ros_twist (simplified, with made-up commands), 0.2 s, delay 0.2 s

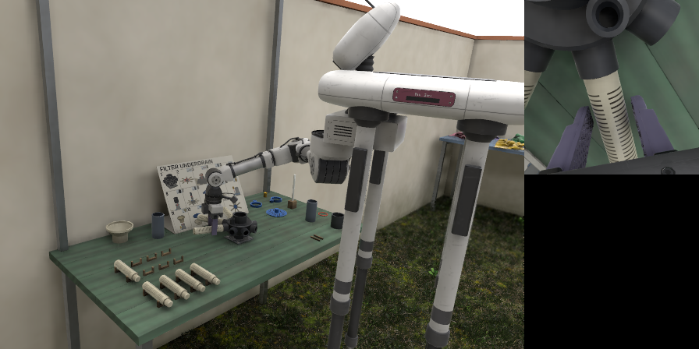R 720 -78 56, 1 1 -100, -77 64 0, 40. Base. Camera -104 1204 744, 42 -87 -28, -89 -45 6

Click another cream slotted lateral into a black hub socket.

twist: {linear: {x: -0.002, y: 0.003, z: 0.074}, angular: {x: 0.01, y: -0.02, z: 0.01}}
gripper: {position: 0.042}
cmd_vel: {linear: {x: 0.000, y: 0.000}, angular: {z: 0.00}}
